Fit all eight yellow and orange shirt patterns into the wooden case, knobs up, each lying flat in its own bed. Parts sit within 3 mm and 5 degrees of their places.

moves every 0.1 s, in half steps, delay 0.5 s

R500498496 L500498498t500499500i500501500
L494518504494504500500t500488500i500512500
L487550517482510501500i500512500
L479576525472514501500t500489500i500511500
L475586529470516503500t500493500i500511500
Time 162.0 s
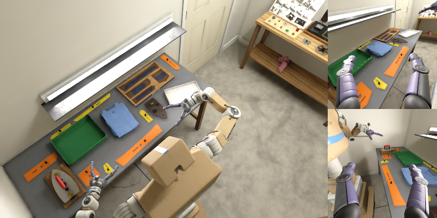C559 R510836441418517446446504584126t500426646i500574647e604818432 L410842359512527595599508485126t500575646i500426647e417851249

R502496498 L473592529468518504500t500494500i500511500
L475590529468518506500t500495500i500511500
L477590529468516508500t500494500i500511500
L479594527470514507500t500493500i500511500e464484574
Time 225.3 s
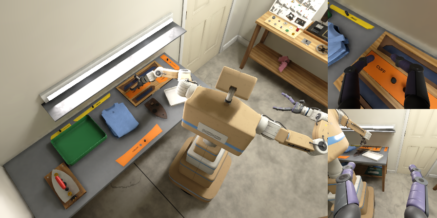C559 R696836471421517560561504579126t500426646i500574647e718819379 L427898546426566513517500599038t500528646i500473646e531846528

hold
L500498498 B497501499
B491502498
B485503497
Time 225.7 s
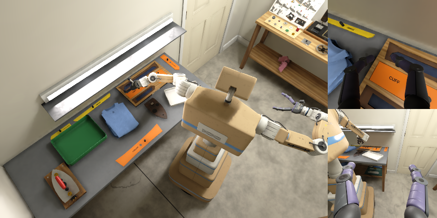C559 R696836471422517560561504579126t500426646i500574647e718819379 L420896541428566522530500596038t500528646i500473646e527849526

B478504496
B471506494
B466507493
B461508492
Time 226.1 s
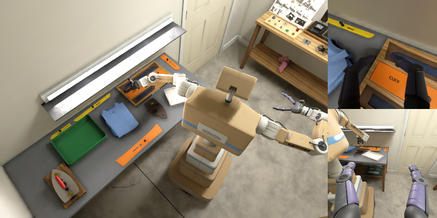C559 R695836470422517560561504579126t500426646i500574647e717819377 L420896541428566522530500596038t500528646i500473646e526849525

B455509491
B450510490
B445512489
B442512489
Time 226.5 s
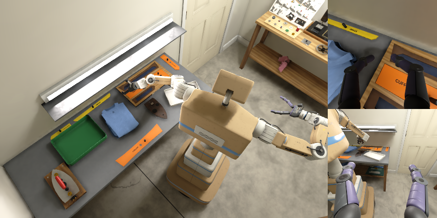C559 R688836460422517561562504578126t500426646i500574647e708818366 L414896536429566523531500595038t500528646i500473646e519849517

B437513488
B435514487
B432515486
B431514486
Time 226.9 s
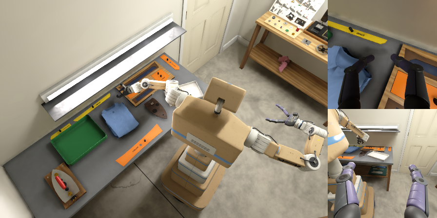C559 R675836443424517563564504576126t500426646i500574647e691818347 L403896526429566525533500594038t500528646i500473646e507849504

B428515486
B429515486
B428515486
B428515486
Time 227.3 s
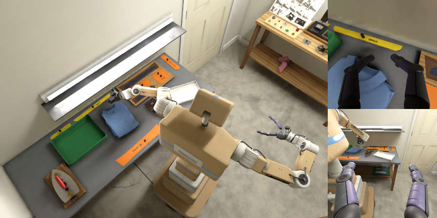C559 R656836419427517566567504574126t500426646i500574647e668818323 L387896513430566528537500593038t500528646i500473646e490849486

B430515486
B430515486
B433514487
B435514487
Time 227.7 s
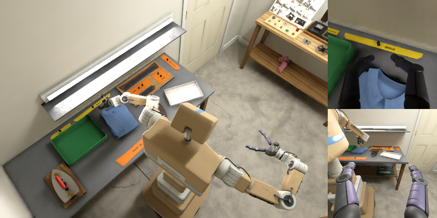C559 R634836394429517569570504571126t500426646i500574647e642819297 L369896498432566531541500591038t500528646i500473646e471849468

B439513488
B443512489
B446512489
B451511490
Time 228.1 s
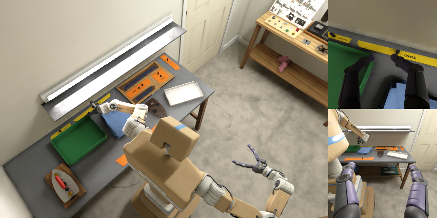C559 R611836370432517572573504568126t500426646i500574647e615819273 L350896485433566534545500589038t500528646i500473646e451849450

B457509491
B461508492
B467507493
B474505495
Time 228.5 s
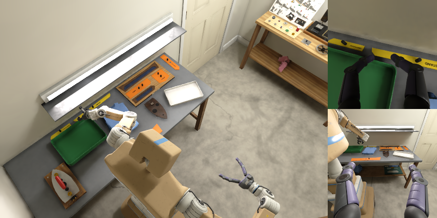C559 R590836350435517574576504565126t500426646i500574647e591819254 L334896475434566536548500588038t500528646i500473646e434849437

B480504496
B486503497
B492501499
hold
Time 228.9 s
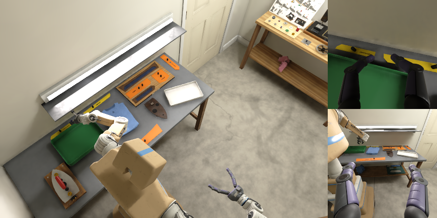C559 R575836337437517576577504563126t500426646i500574647e575819241 L323896468435566538550500587038t500528646i500473646e422849428

hold
hold
hold
hold
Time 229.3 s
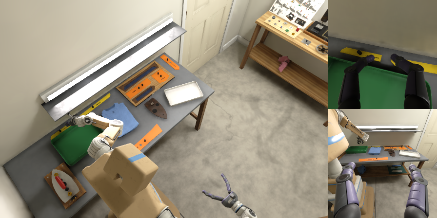C559 R569836331438517576578504562126t500426646i500574647e569819236 L318896465436566538551500586038t500528646i500473646e418849424

L467504480500510500500
L438510461500522500500
L417512448500528500500
L415512446500530500500
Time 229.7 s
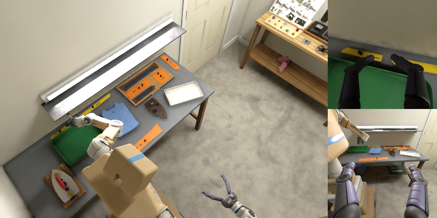C559 R569836331438517576578504563126t500426646i500574647e569819236 L318896465436566538551500586038t500528646i500473646e418849424

L430510455500526500500
L448506466500518500500
L473500481502510500500
hold
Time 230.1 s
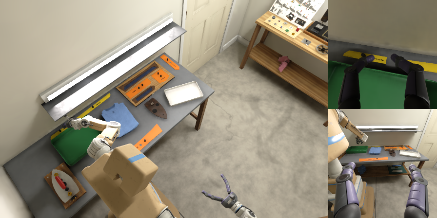C559 R569836331438517576578504563126t500426646i500574647e569819236 L309898459440566544560500580038t500528646i500473646e407853421

L500498498500500500500
hold
hold
L496520502490500490500t500495500i500504500
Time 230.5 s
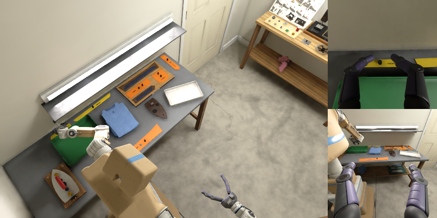C559 R568836331438517576578504563126t500426646i500574647e569819236 L296900451448566554572500570038t500528646i500473646e393854418

L494542506479500479500
L496546504475498475500t500495500i500504500
L496542500475498475500t500495500i500504500
L498532498479500479500t500495500i500504500
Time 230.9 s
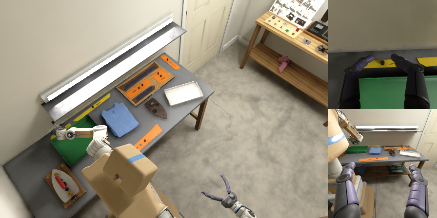C559 R569836331438517576578504563126t500426646i500574647e569819236 L296900451448566554572500569038t500528646i500473646e393854418

L498522498485500485500t500495500i500504500
L498510498492500492500t500495500i500504500
Lt500495500i500504500
Lt500495500i500504500
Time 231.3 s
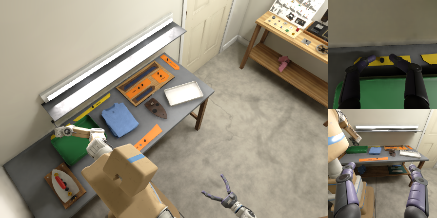C559 R568836331438517576578504563126t500426646i500574647e569819236 L295909452458580543572500569029t500523646i500477646e383855412

Lt500495500i500504500
Lt500495500i500504500
Lt500499500i500501500
Lt500492496i500513495
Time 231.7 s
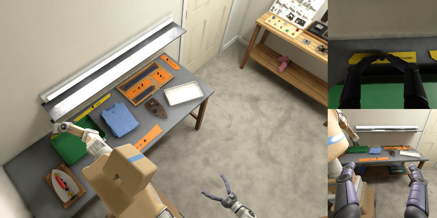C559 R568836331438517576578504563126t500426646i500574647e569819236 L295914452466587535572500570018t500517646i500482646e377852411

Lt500483491i500526487
Lt500478487i500533481
Lt500479488
Lt500479489i500532482
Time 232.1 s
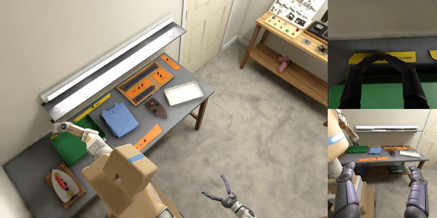C559 R569836331438517576578504563126t500426646i500574647e569819236 L295913452466587535572500569011t500512647i500484647e377852411

L500490498504500502500
L502480498508500508500
L502468498515500515500
L502458498521500521500
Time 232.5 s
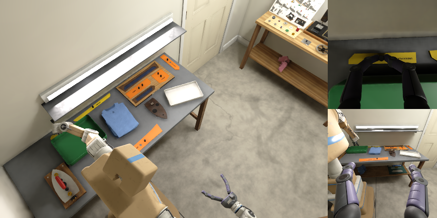C559 R569836331438517576578504563126t500426646i500574647e569819236 L295913452466587535572500569007t500510645i500486646e377852411

L504444494525500525500
L509434486525500523500
L525438469519500517500
L544448460513502511500
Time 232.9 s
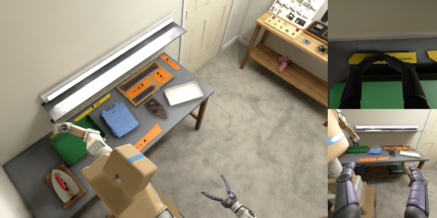C559 R568836331438517576578504563126t500426646i500574647e569819236 L295910452461583540572500569007t500510645i500486646e382854412

L568470489504512504500
L585488526498524498500
L592498546496530496500
L592500550496530496500
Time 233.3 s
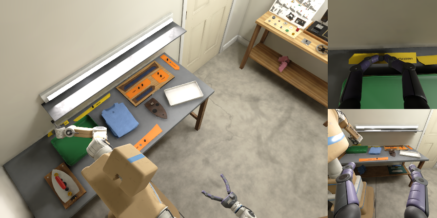C559 R569836331438517576578504563126t500426646i500574647e569819236 L298897449449568553572500569007t500510645i500486646e395854418

L592498548494530496500
L594498546494530494500
L596500545494530496500
L596500543496532496500
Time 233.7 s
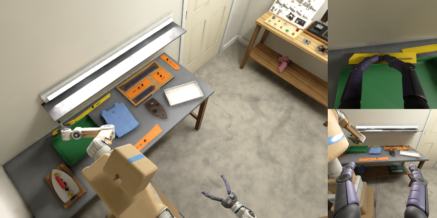C559 R569836331438517576578504563126t500426646i500574647e569819236 L315893452457568560581500559007t500510645i500486646e408855419

L598498541494532496500
L598498541494532496500
L598500537494530498500
L600498535494532498500
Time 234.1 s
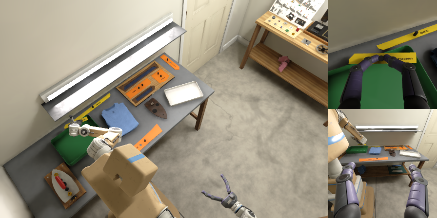C559 R569836331438517576578504563126t500426646i500574647e569819236 L336894462472572564592501540007t500510645i500486646e419858414

L598498531494532498500
L600498529494532498500
L601498527494530498500
L601498523494530498500
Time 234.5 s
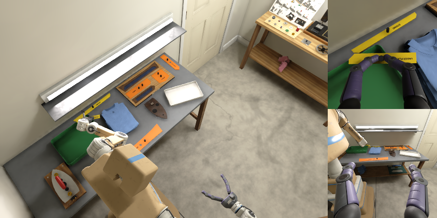C559 R569836331438517576578504563126t500426646i500574647e569819236 L358894471488575565598501518007t500510645i500486646e426862407

L601498521494530498500
L601498519494530500500
L605498517494532500500
L605498513496532500500
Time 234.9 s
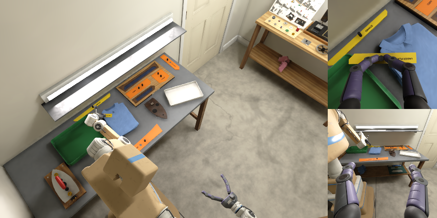C559 R569836331438517576578504563126t500426646i500574647e569819236 L381894477502579562600501495007t500510645i500486646e429865399

L603498511496530500500
L603498509494530500500
L602500507494530502500
L602500507494530502500
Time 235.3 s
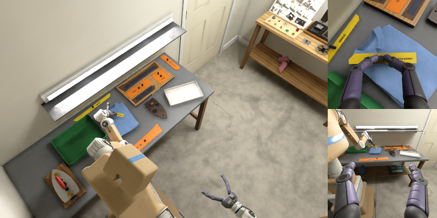C559 R569836331438517576578504563126t500426646i500574647e569819236 L404894481515582555596501473007t500510645i500486646e429867394

L604506505494530502500
L602512505496530502500
L596528503496528502500
L584542502496524502500
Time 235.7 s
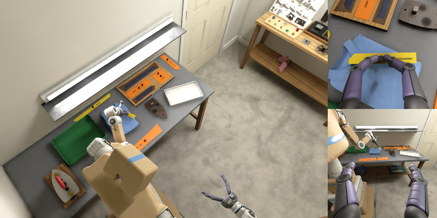C559 R569836331438517576578504563126t500426646i500574647e569819236 L427894483525585547588501452007t500510645i500486646e429867394

L558554501498518500500
L526554501
L506532500
L498510498500500500500
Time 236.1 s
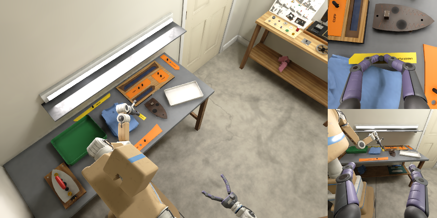C559 R569836331438517576578504563126t500426646i500574647e569819236 L450898484531587538576501435007t500510645i500486646e432865396

hold
hold
hold
hold
